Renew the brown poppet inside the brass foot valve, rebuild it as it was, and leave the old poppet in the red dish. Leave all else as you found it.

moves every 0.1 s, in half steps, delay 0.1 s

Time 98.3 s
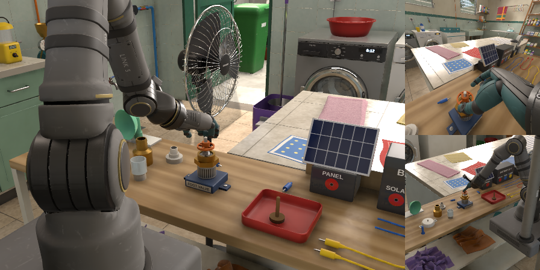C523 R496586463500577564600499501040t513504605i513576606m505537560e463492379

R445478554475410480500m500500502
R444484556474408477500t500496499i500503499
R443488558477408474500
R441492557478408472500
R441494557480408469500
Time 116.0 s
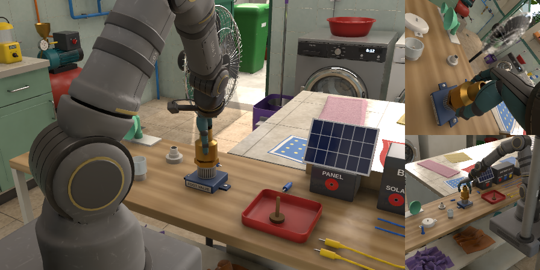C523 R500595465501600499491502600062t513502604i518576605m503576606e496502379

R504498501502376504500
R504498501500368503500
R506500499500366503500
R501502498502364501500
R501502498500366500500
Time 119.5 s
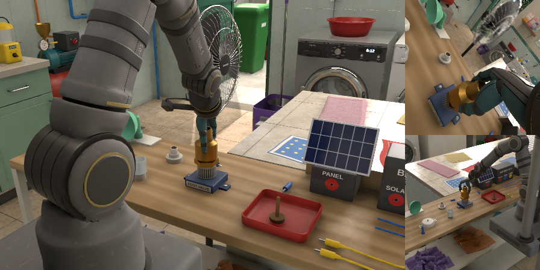C523 R501596465499600499529501596047t511509604i519569606m504568605e475496385

R497502500498554499500
R497500500498556499500e397516536
R496500502500556497500
R498502503497566498500e403534535
R498502503497590498500
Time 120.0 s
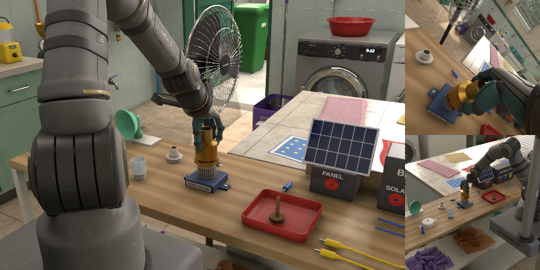C523 R501596465499600500567501575047t514509605i519569606m504568605e454499392

R498500503497614498500
R497500505498628496500
R498500506498634496500
R498500506500634497500
R498500506498634499500
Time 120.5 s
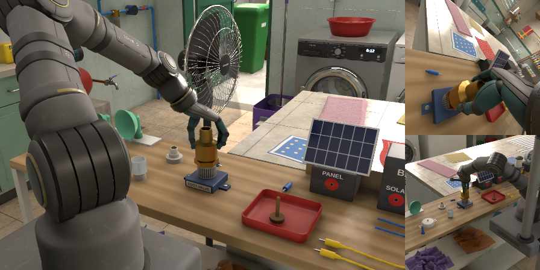C523 R500596465499600500600501494047t514509605i518569606m503568605e437518405

R499500504498634499500
R501500506497634500500
R501500506497634500500
R502500504497616500500
R502500501497574500500
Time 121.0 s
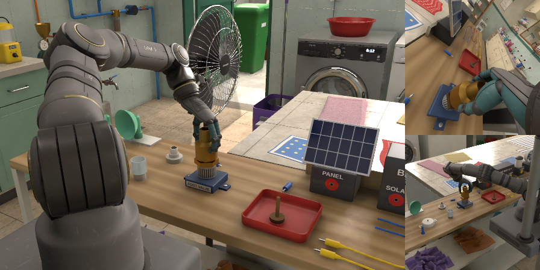C523 R500596465500600500546500411047t512509604i518569606m503568605e455536419

R502500501
hold
hold
R502500501499502502500t506535490i498477495m500488497
R503500502500504500500t502515498i499490499m500495499
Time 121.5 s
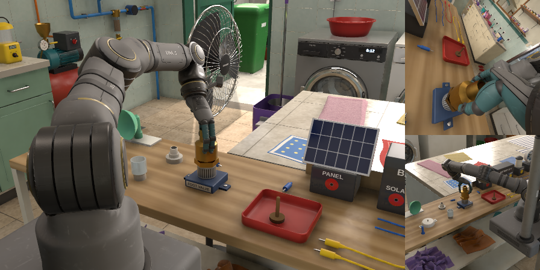C523 R500596465500600500524500403047t513509605i518569606m503568605e459538420

R503500502500500500500t500499500i501500500m500501500
R502500501500490500500t500499500i501501500
R502500501499476502500t501498500i501501500m501501500
R500498500499462502500t501499500i500502500m501502500
R499498502500430500500t501496500i500504500m501504500
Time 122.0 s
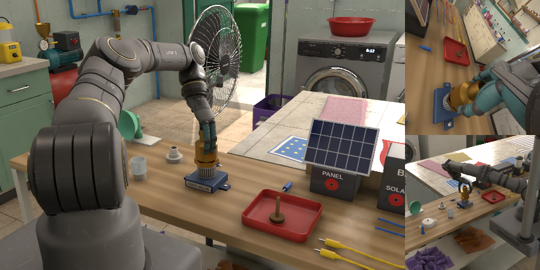C523 R501596466500600500530500405052t512507604i518572605m503571606e457537419

R500498500500398500500t500492500i500509500m500509500
R498498499500374500500t500495500i500506500
R500498497498366499500t500498500i499502500m500503500
R500498497500364500500t500501500i499497500m500498500
R500498497500364500500
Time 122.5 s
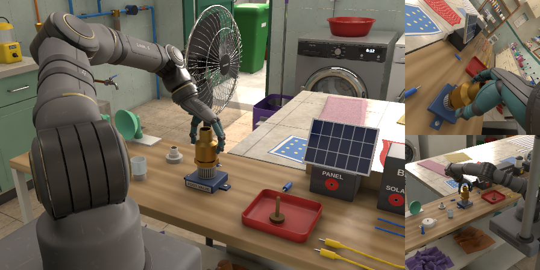C523 R501596466499600500590501457065t513501604i518579606m503579606e439521408

R498500499500364500500t500501500
R500500500501364498500
R500502500502370501500
R501502498502378501500
R500498500502396501500
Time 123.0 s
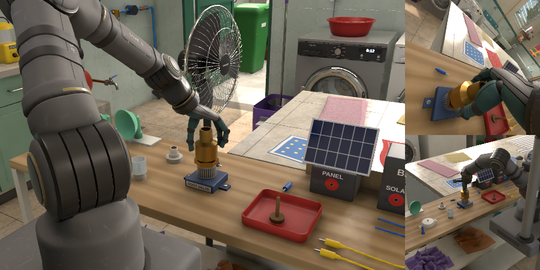C523 R500596465499600498583502555062t513502604i518576606m503577606e450502394

R502494501503418500500
R503492502503436500500
R503494502502444501500e602488466
R503496502502446501500
R503498502500442503500e608506463
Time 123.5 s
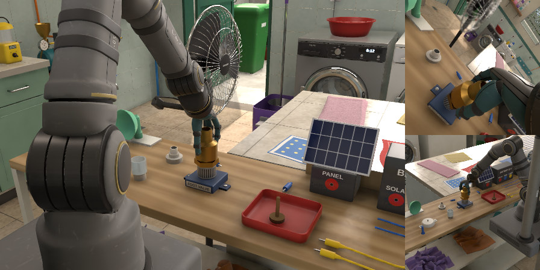C523 R500596465501600499539501592062t513502604i518576606m503577606e474496386

R503498502500438503500
R503496502502436504500e606526464
R502494504502434504500
R500496503502418504500
R500498503500394503500
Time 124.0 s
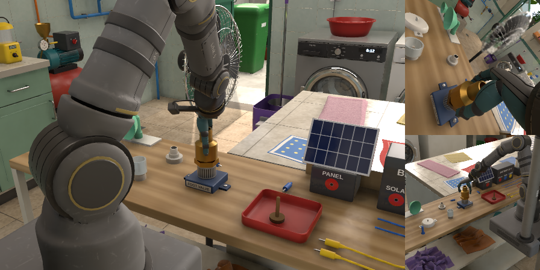C523 R500596465501600499491501600062t513502604i518576606m503577606e496502379

R503498500502376504500
R504498501502368504500
R504500498500366503500
R503502500502366501500
R501502498500364500500
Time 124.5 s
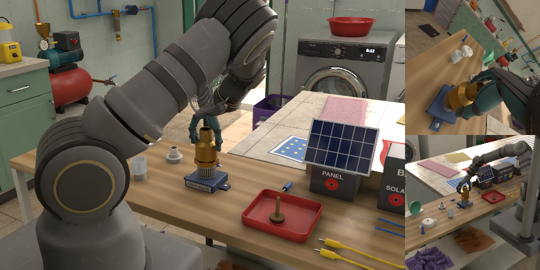C523 R500595466500600500413500550062t513502604i518576606m503577606e512523385

R500502497500364500500
R498500499498366499500
R498500499498368499500
R497500498497398500500
R497498498497442500500
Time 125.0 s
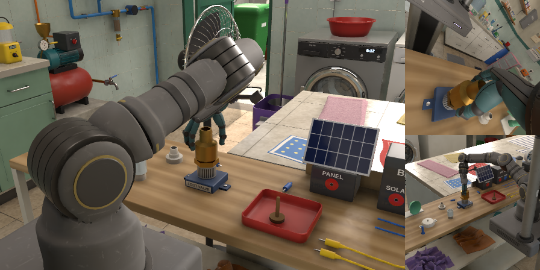C523 R501596466500600500412500452062t513502604i518576606m503577606e501541407

hold
hold
hold
hold
hold
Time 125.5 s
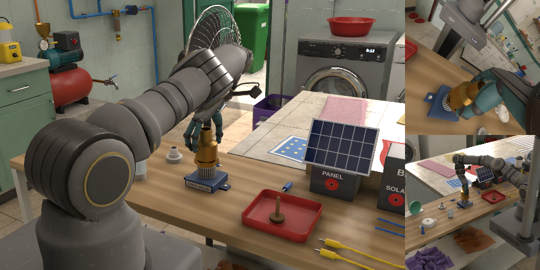C523 R500596466500600499421499438062t513502604i518576606m503577606e499542410

R500500500500498500500t500504500i500498500m500496500
R500500500500496500500t500505500i500496500m500495500
R501500498500500500500t500505500m500495500
R501498498500510500500t500505500i500496500m500495500
R501498498500522500500t500505500i500496500m500495500
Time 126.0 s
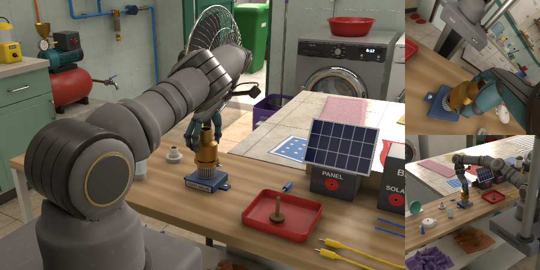C523 R500596466500600499421499439052t513507604i517572606m503571606e499542410

R500500500500536500500t500499500m500495500
R503500500501568498500t501507500i500497500m500498499
R503498500501602498500t502523497i500487499m500493498
R503498500500624500500t503537491i499478496m500488497
R501498498500634500500t504538489i499475495m500486497
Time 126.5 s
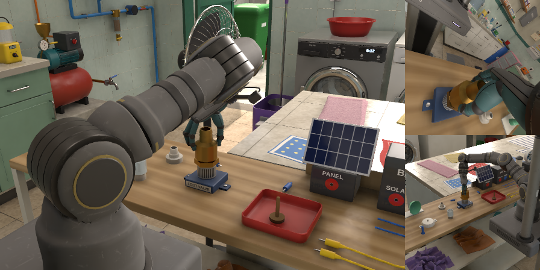C523 R500596466501600499400501491047t512510605i518571606m503570605e509532397

R498498499500636500500t504539487i499473494m500484496
R498498499502636501500
R498498499502636501500
R498498499500636500500t504540487
R498500499500634500500
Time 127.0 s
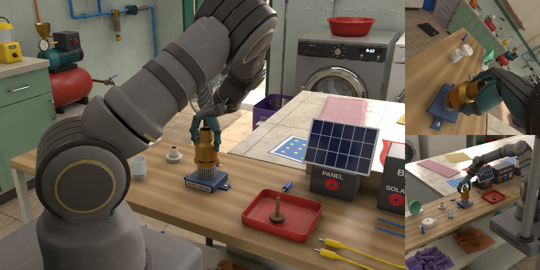C523 R500596466500600499442501582047t512509605i518569605m503568605e507511379

R498502499500630500500
R498500499500606500500
R499500502501582498500
R499500502500562500500
R499500502498556499500
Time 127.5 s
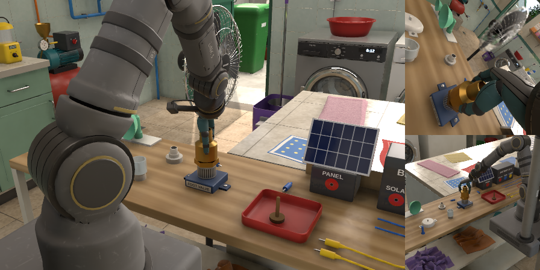C523 R500596465499600499517501599046t511510605i518569605m503568605e484497382

R499502502498554499500e400492535
R497500500500554497500
R499500502500554497500
R499500502498556499500e397516536
R499500502498556499500
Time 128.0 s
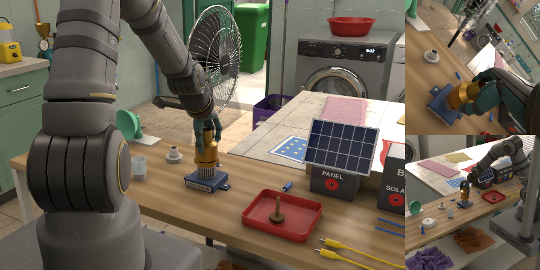C523 R500596465499600500556501583046t511510605i518569605m503568605e462497389

R499500502498566499500e403534535
R499500502497590498500
R500500503498614496500t506540487m501486497
R499498504498628496500e406594561
R499498504498634496500
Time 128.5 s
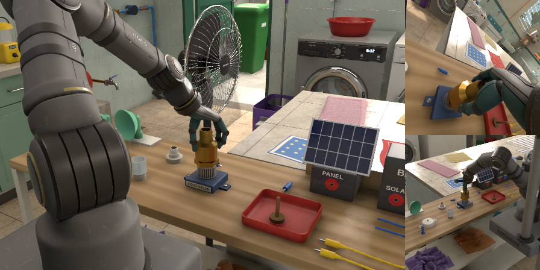C523 R500596465498600500597501525047t513509605i518569605m503568605e440510399

R499500504497634498500
R499500504497634498500
R499500504497634498500
R500500503498634499500
R500500503497634500500
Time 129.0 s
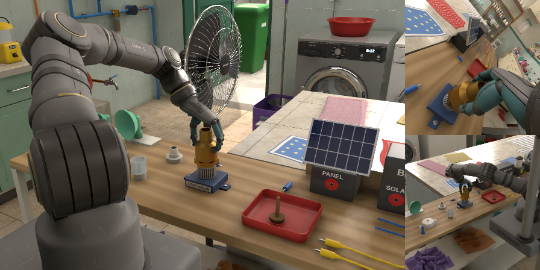C523 R500596465500600501577500437047t511510605i518569605m503568605e441526412

R500500503497616500500
R502500501497574500500
R500500500497532500500
hold
hold
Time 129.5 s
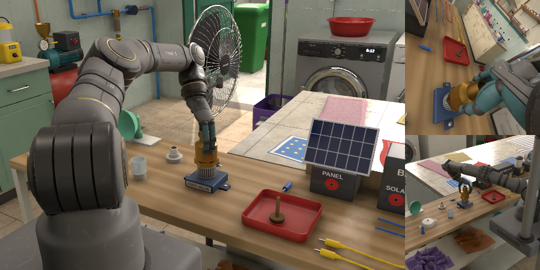C523 R500596465500600500524500403047t511510605i518569605m503569605e459539420

Rt508540486
R502498501499500502500t505526495i499484498m501491498
R502498501499502502500t500504500i500497500m500498500
Rt499499500i500501500m500501500
R500500500498496499500t500499500m500501500
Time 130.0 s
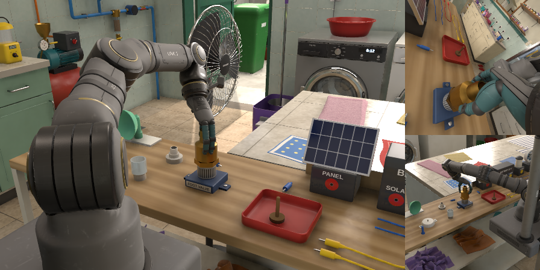C523 R500596465500600500522500402050t510508605i517571605m502570606e460539420

R500500500498486499500t501499500i500501500m500502500
R497500500500474500500t501498500i500502500m500502500
R500498500499456502500t501492499i500507500m500507500
R500498500500424500500t501492500i500509500m501507500
R500498500500396500500t501496500i500506500m501504500
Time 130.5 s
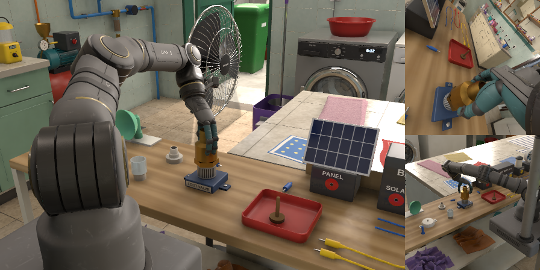C523 R501596466500600500546500411063t511501604i517578606m503577606e453535418

R498498499500380500500t501500500i500501500m501500500
R500498497500376500500t501502500i500497500
R501498498500376500500t501502500i500496500
R501498498500376500500
R501500498500376500500
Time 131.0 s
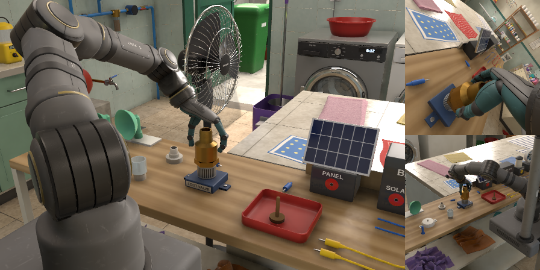C523 R501596466499600499599501484062t513502604i517577605m503577606e438518405

R498500499500376500500
R500500500502376501500
R500500500502384501500
R502498501503402500500
R502498501503422500500
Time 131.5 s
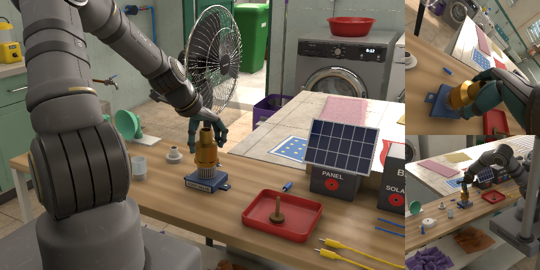C523 R500597465499600499573501568062t513502604i517576605m503577606e452501393

R502498501502434501500
R503498500502440501500
R504496501502442501500e606488464
R503496500502444501500
R502496501500444503500
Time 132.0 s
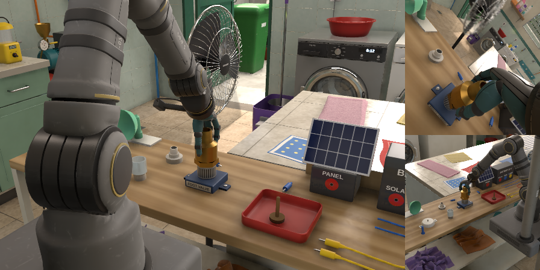C523 R500597465500600499534501594062t513502604i517576605m503577606e474496386

R502496501500444503500e603516464
R502498501500428503500
R500498503500406503500e626552463
R502496504502388504500
R503494502502380504500
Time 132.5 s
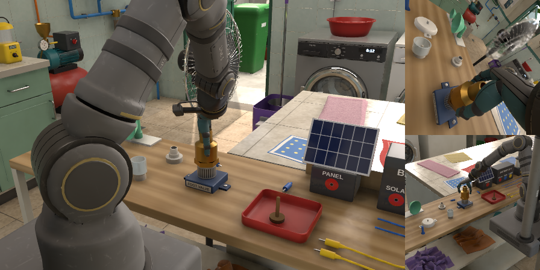C523 R500596465501600498473502596062t513502604i517576605m503577606e499504378

R502498501502376504500
R503500500500376503500
R503502500500376503500
R501502498500376503500
R500502497499376502500
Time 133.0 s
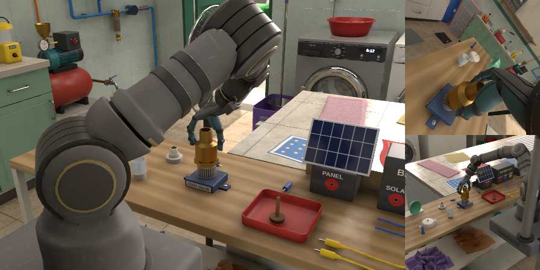C523 R500596466500600500406500534062t513502604i517576606m503577606e513525387

R500502497500378500500
R500500497500408500500
R500500497498448499500
hold
hold
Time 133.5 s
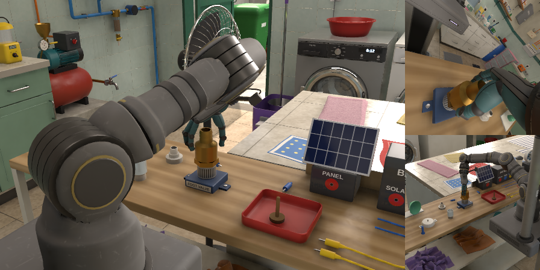C523 R500596465500600500403500474062t513502604i517576606m503577606e507536401

hold
hold
hold
R499500502
hold
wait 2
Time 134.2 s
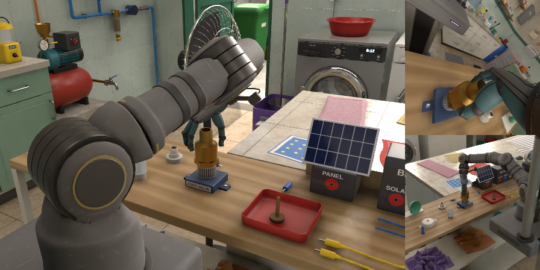C523 R500596466500600499403500474062t513502604i517576606m503577606e507536401

R500498500500496500500t500505500i500497500m500496500
Rt500506500i500496500m500495500
R500500500500500500500i500496500
R501500498500510500500t500505500i500496500m500495500
R501498498500522500500t499500500i500496500m500495500
R501498498500534500500i500501500m500495499
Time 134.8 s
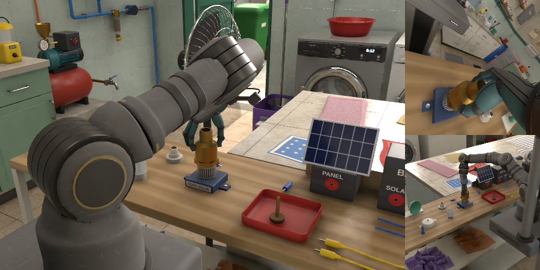C523 R500596466500600499402500478051t512507604i517571605m504570606e508535400

R501498498500564500500t501502500i501500500m500499499
R501498498500594500500t502517499i500491500m500496499
R501498498500616500500t504532494i500480497m500491498
R500498497502622501500t505541488i499475495m500487497
R498500499502624501500
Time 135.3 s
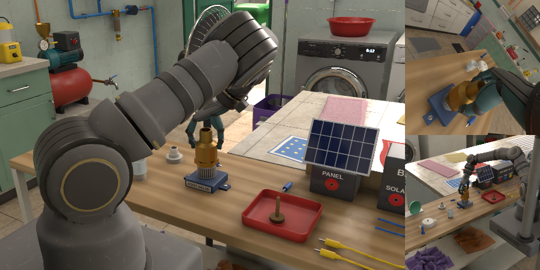C523 R500596466501600499410501544047t511509604i518569606m503568605e512522385

R498500499500624500500t506541487i499474494m500486497
R496500499500624500500
R496500499500622500500
R496502499500608500500
R497502500500592500500
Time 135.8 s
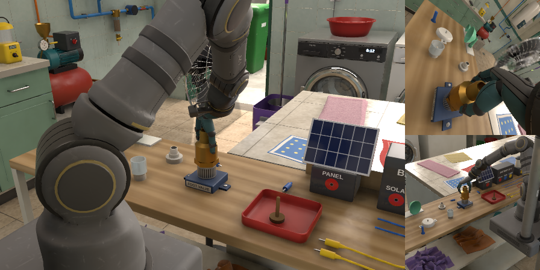C523 R500596465500600499474501597046t509509604i519569605m503568605e503506378

R497502500500580500500t510541487i498475494
R497502500500572500500
R497502500500564500500
R497502500500558500500e392492537
R496502502500556500500
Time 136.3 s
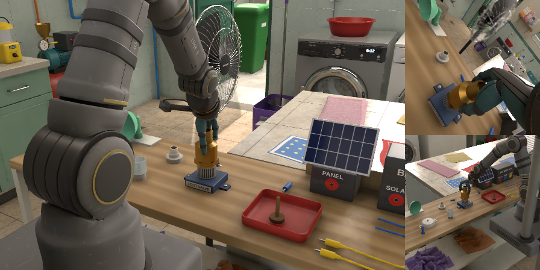C523 R501596465499600499535501594046t511509605i517569605m503568605e474496386

R496502502498558499500e392512537
R496502502498566499500
R496502502500576497500e379538540
R498500503500588497500
R497500505498602496500
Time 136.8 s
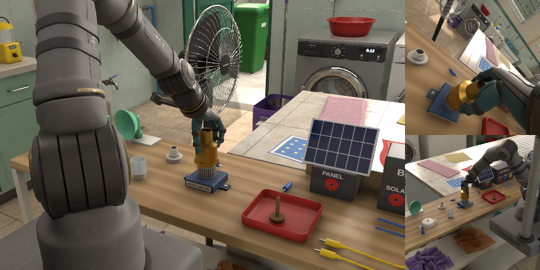C523 R501597465498600499573502568046t511510605i517570605m503568605e455500392

R497500505498614496500
R497500505500620497500
R498500506500624497500
R498500506500624497500
R499502504500616497500
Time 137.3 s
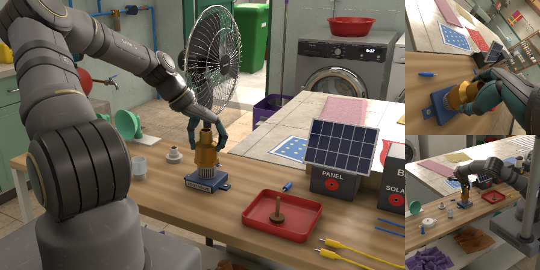C523 R500596465499600500599501486046t510510605i518569605m503568605e437516403

R498502503498600499500t511540487i499474494
R499500502500580500500
R499500502499564502500
R497500500499548502500t518539487i497474494m500483496
R497500500499530502500t521539487
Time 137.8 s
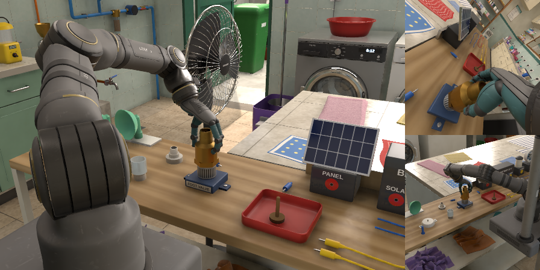C523 R500597465500600500568500427044t501512603i521569605m503569606e446531415

Rt523538487
Rt524538487i495473493
Rt525539486
R499500502500504500500
hold
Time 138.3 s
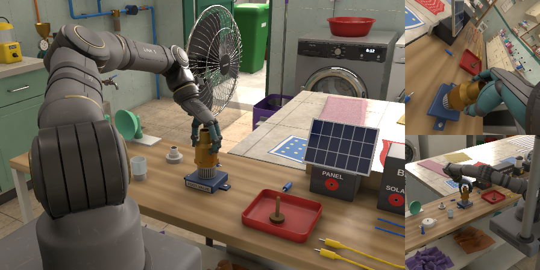C523 R500597465500600499565500424043t503513603i518570605m504568606e446532416

Rt524539485
R504500505500506500500t514525495i499483497m499491498
R504500505500508500500t503504500i500497500m500498500
Rt500499500i500501500m500501500
R504500505500504500500t501498500i500501500m501501500
R502500504500500500500t502498500i500501500m501501500
